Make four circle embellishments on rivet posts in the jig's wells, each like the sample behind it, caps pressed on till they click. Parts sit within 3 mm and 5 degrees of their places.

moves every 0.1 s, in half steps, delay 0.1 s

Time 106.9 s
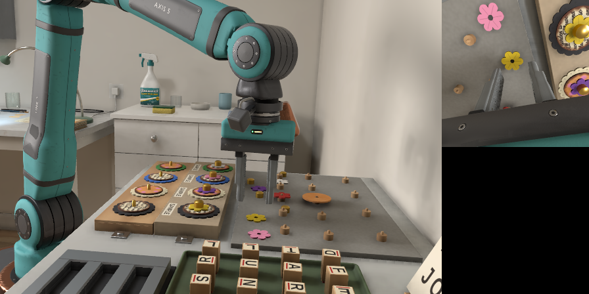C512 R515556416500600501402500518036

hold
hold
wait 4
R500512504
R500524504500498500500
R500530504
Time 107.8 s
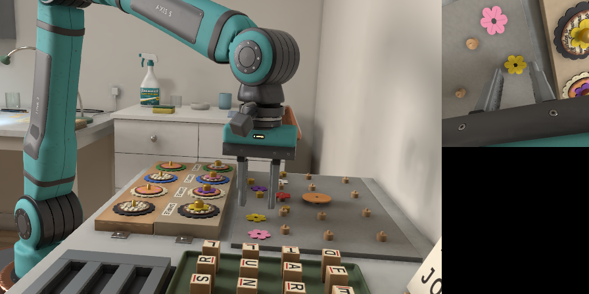C512 R516558415500600500402500518036

R499524503
R498514501
hold
R498502501
hold
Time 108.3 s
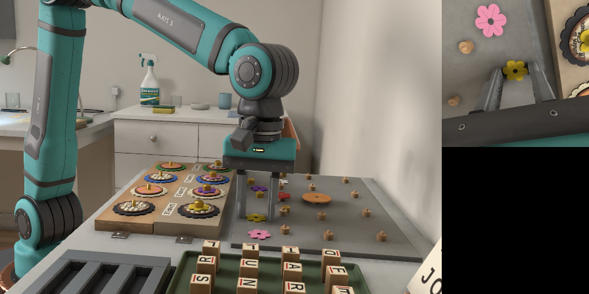C512 R516563415500600500402500518036

R499498503500500500489
hold
hold
hold
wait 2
R499480503
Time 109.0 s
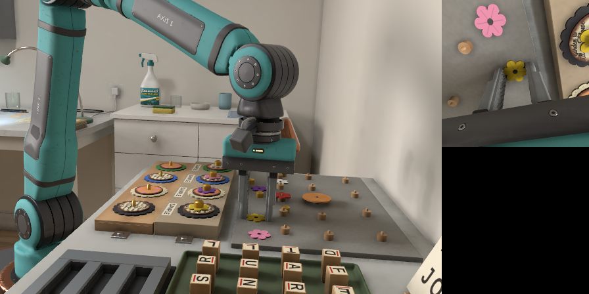C512 R516563415500600500402500518029

R494458502
R477434501500502500500
R451426501500506500500
R420440500500508500500
R397462501500510500500
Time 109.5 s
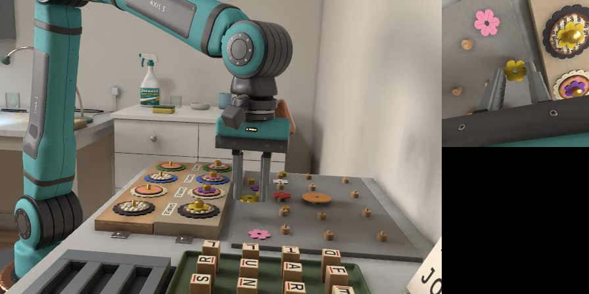C512 R512554415500600500402500519029

R381482499500512500500
R374494499498514501500
R373498500498514501500
R373500500498512501500
R380504501501512502500
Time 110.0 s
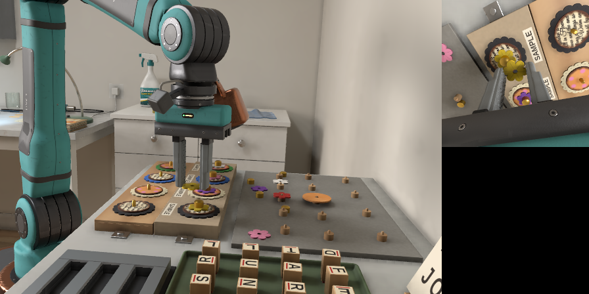C512 R487551415501600500404501528029

R390510501501510502500
R414522500501510502500
R435528500
R461524500
hold
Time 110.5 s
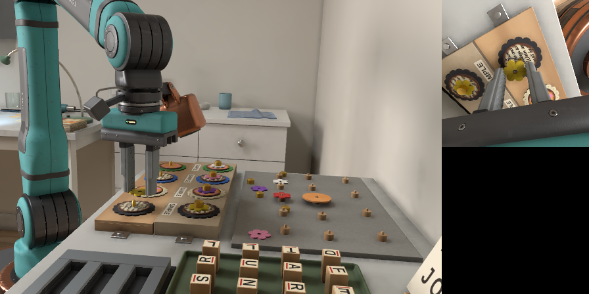C512 R468555415500600500406500534029

hold
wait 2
R498500501
R498504501
R498510501
R498512501
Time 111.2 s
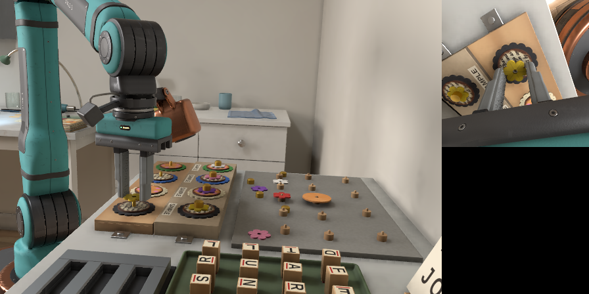C512 R466556415500600500406500534029

hold
R499504503
R499500503
hold
hold
R498502501
